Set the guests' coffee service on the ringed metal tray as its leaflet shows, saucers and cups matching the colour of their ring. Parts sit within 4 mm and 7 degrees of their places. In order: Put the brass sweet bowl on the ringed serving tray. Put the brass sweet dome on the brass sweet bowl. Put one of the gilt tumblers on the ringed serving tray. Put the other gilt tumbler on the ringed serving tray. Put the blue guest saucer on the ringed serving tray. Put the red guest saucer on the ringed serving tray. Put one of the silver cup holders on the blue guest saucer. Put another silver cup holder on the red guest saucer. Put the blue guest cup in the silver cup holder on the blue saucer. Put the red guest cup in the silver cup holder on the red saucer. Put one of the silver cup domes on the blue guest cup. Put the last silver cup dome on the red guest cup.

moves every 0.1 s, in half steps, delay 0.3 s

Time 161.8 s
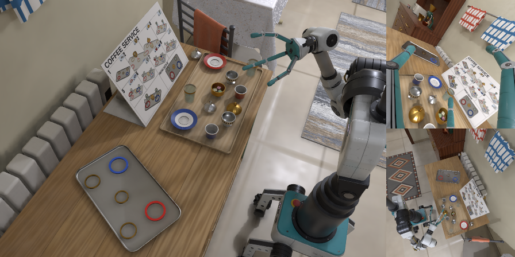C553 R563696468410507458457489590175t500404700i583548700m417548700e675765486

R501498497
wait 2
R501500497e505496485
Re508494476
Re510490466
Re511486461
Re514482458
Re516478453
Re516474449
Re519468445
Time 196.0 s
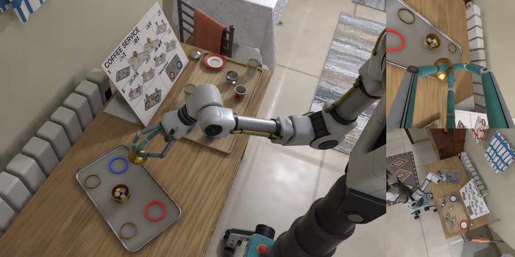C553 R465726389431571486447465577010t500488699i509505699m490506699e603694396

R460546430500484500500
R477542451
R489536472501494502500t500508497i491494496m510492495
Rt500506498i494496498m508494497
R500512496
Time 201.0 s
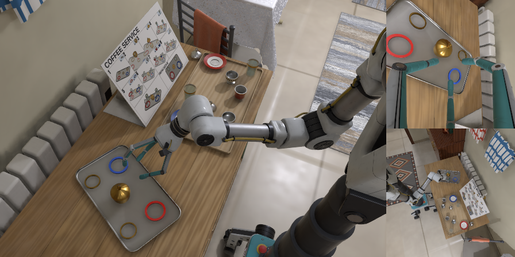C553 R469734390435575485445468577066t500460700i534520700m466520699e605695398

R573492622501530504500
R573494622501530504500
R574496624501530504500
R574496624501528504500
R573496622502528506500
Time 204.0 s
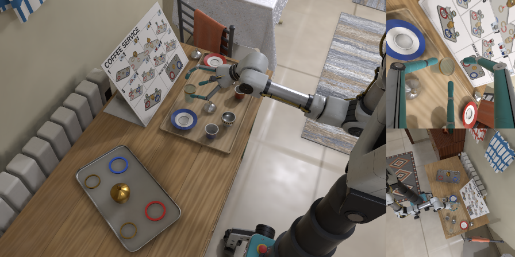C553 R510740481434568532507463593068t500459700i535520700m465520699e635692408

R487510505
R491506504
hold
hold
hold
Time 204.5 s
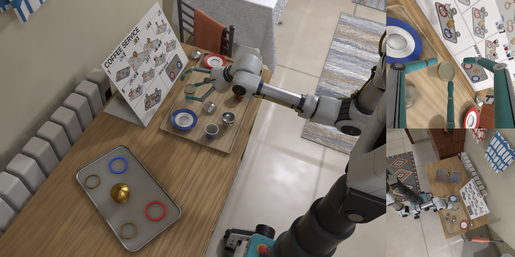C553 R507743482434568532507463593068t500459700i535520700m465520699e631693409

Rt500503500i497499500m502499500
Rt500509500i493496500m507496500
Rt500502500i498499500m502499500
Rt500506499i492496499m508495499
Rt500508498i490494498m510494498
hold
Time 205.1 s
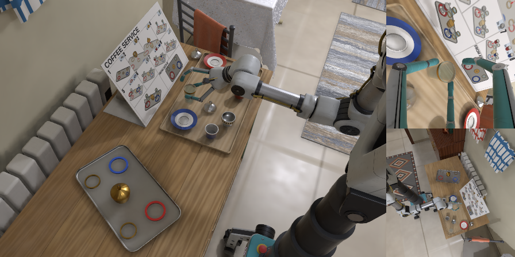C553 R506744482434568532507463593057t500465700i530518700m469518700e631693409

Rt500508499i493496499m508494499
Rt500508499m508492498
Ri498499500
Rm508491498
hold
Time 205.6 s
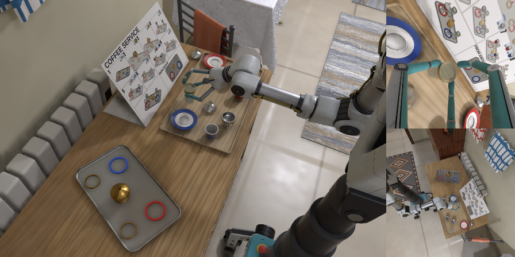C553 R506744482434568532507463593045t500468699i520512698m474518699e631693409

hold
R501486497
R500474496m507490498
R490460487500496500500
R480450471500492500500
R458446448501486502500
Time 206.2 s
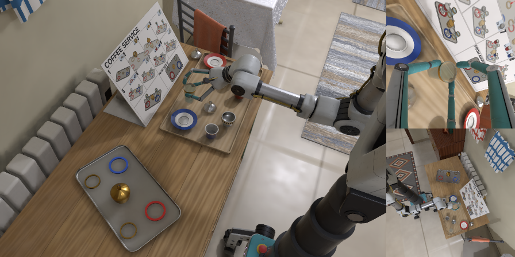C553 R506743482434568532507463593044t500468699i519511698m474518699e631693409

R439450425500480500500
R422456404500476500500
R411464393500472500500
R405472384500470500500e453500512
R403476383501468502500
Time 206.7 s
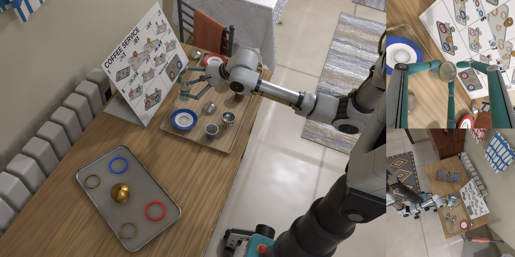C553 R498734472431567526499463593044t500468699i519511698m474518699e628693410

R402482381500466500500
R402484381500466500500
R400486382500468500500
R402488381500468500500
R402492381500468500500m507489498
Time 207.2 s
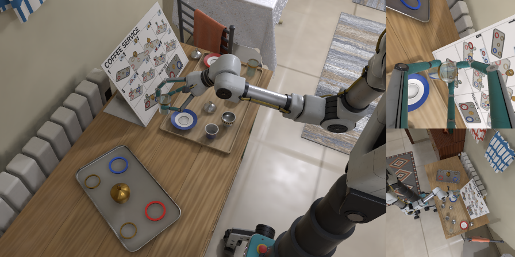C553 R479730449427568511480463591044t500468699i519511698m474517699e617693411

R400494380500468500500
R400496380501466502500
R400498380499468503500
R400500382500468500500
R400502382500468500500
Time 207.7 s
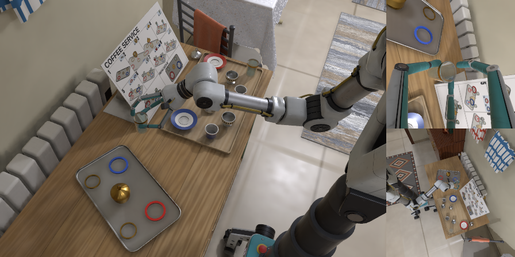C553 R460729425426568496461463584044t500468699i519511698m473517700e602691410

R400506382500468500500
R400510382500468500500
R406514386500468500500
R411518393500470500500
R426526409500476500500
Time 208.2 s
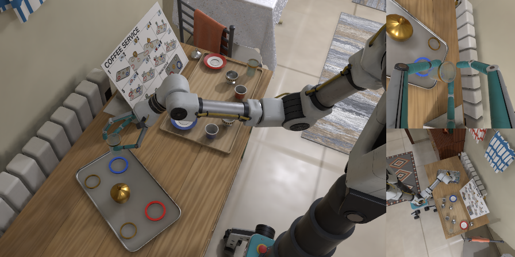C553 R442730404428567482446463576044t500468699i519511698m473517700e587688408

R442530428500482500500
R462532453500488500500
R480530471
R493520488
hold
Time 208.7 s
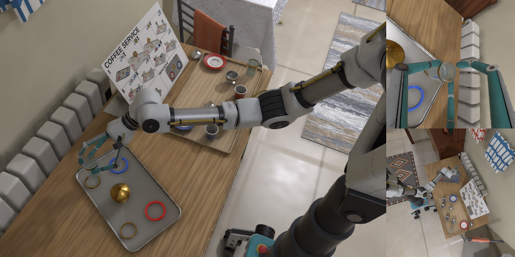C553 R427736385433568470434463565044t500468699i519511698m473517700e568680403

hold
R501498497
hold
hold
R501506497503500503500
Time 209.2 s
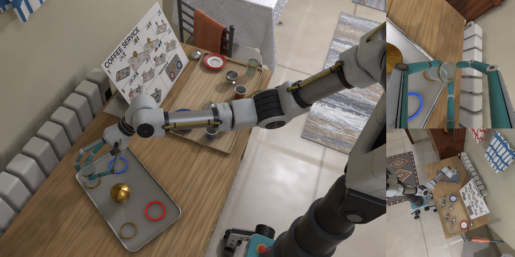C553 R425739383433568468432463564044t500468699i519511698m473517700e565678401

R503512497
R502520495503500503500
R503520497
R503518497
R501514497
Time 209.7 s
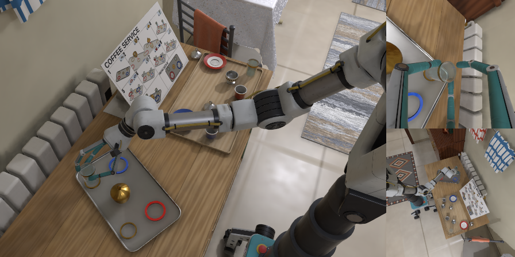C553 R425741383433567469433462563044t500468699i519511698m473517700e565678401

R501510497
R501506497t500505500m506493498
Rt500502500m502498499
Rt500499500m499500500
Ri501501500m499501500
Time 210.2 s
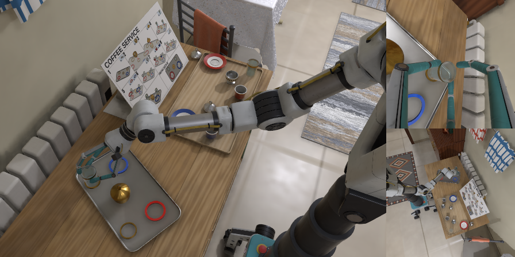C553 R425744383432567469433461563044t500468699i519511698m473517700e564678400

R502500499t500498499i502501500m499500500
Rt500498500i503502500m498501500
Rt500494500i507504501m495502500
Rt500493500i512507501m494503500
Rt500496500i512506501m496501500
Ri508504501
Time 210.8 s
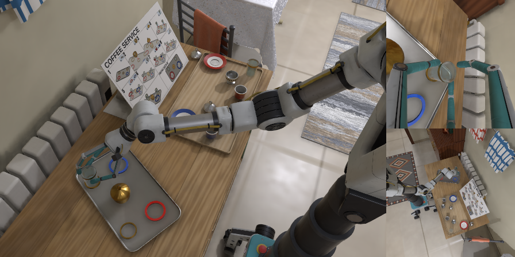C553 R425745383432567469433461563050t500465699i521512698m470518700e564678400

Ri504502501
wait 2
R509490501
R517482504e520510518
R532468511e538520526
R547460520501502502500t500499500i501501500m499501500e553526531
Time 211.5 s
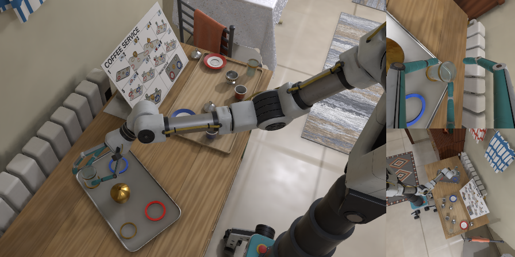C553 R425745383432567469433461563067t500460699i535520700m465520700e564678400

R567458538500508500500
R585464557500516500500
R601472572500524500500
R612478583500530500500
R618482589500532500500
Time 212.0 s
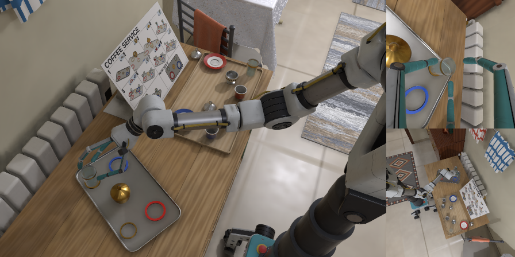C553 R431740386432567470434461564068t500460699i535520700m465520700e572682404

R620484593500532500500
R620488593500532500500
R620488593500532500500
R620490593502532499500
R618490593502534499500
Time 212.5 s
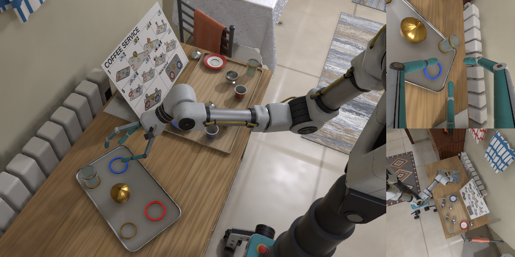C553 R454735405427567484448461576069t500459699i535520700m465521700e600692407

R618492593501534497500
R618492593499534498500e600502491
R618492593499534498500
R618492593500534500500
R618494593500532500500
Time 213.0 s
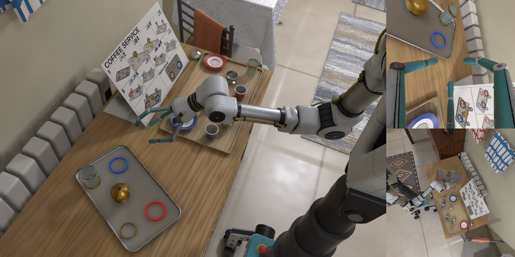C553 R476734425426568500465462586069t500459699i535520700m465521700e620694405

R618494593500532500500
R618494593502532499500
R618494593502534499500
R618494593502534499500
R616494594499534498500e564486482
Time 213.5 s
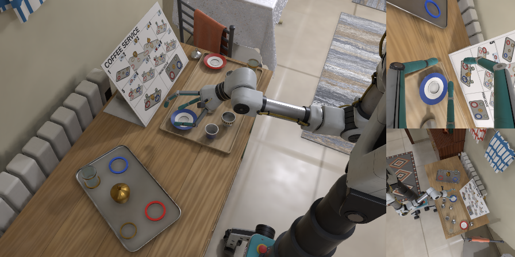C553 R499733444428568515484463591069t500459699i535520700m465521700e638693402

R616496594499534498500e561484485
R616496594499534498500e555484487
R616496594502534499500e550484485
R616496594502534499500
R614496595500534500500
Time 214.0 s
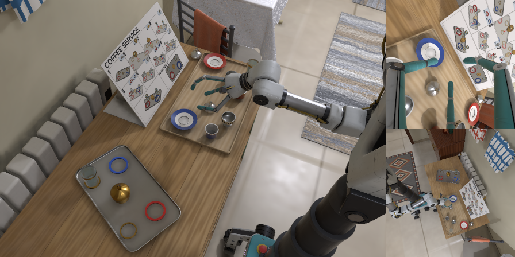C553 R519732462433568529503463593069t500459699i535520700m465521700e648691398

R614498595500534500500
R614498595500534500500
R614500595499534498500
R614500595499534498500
R612500596499534498500e516492507
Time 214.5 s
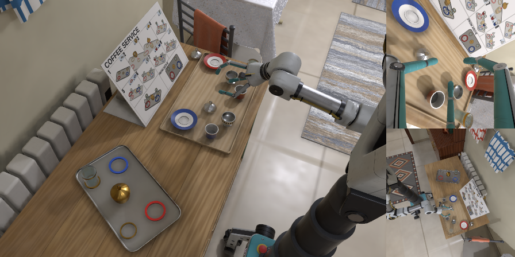C553 R542732482441568543523463590069t500459699i535520700m465521700e657688396

R607502593502532499500e513492510
R601502587502530499500
R588502577502526499500
R572504564499522498500
R554504550500518500500
